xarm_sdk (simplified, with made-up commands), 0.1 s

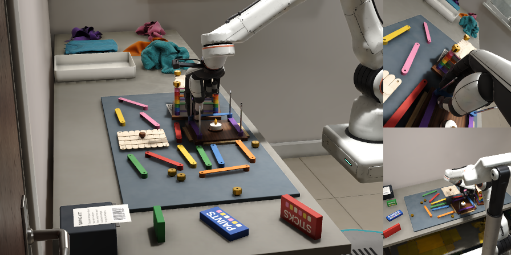R 606 -85 60, 2 -8 -100, 2 -100 8, 19, tips 21 47 177, 34 87 179, 8 87 178, -15 61 80, -31 59 72. Base. Camera 981 1706 711, -18 -92 -36, -98 20 0
arm.set_servo_cartesian([606.5, -85.3, 60.3, 175.5, -0.8, 1.3])
arm.set_gripper_position(116)
arm.move_thumb(21.4, 47.1, 177.0)
arm.move_index(33.8, 87.0, 178.9)
arm.move_middle(8.3, 86.9, 177.6)
arm.move_ring(-14.6, 61.1, 79.7)
arm.move_little(-31.2, 59.4, 72.2)
base.move(0.0, 0.0, 0.0)

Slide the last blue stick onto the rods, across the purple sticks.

arm.set_servo_cartesian([606.6, -85.4, 67.4, 175.5, -0.8, 1.3])
arm.set_gripper_position(179)
arm.move_thumb(21.5, 41.3, 177.0)
arm.move_index(33.8, 92.0, 178.4)
arm.move_middle(8.3, 92.3, 177.7)
arm.move_ring(-14.1, 57.3, 87.0)
arm.move_little(-30.6, 56.7, 78.5)
base.move(0.0, -0.1, 0.0)
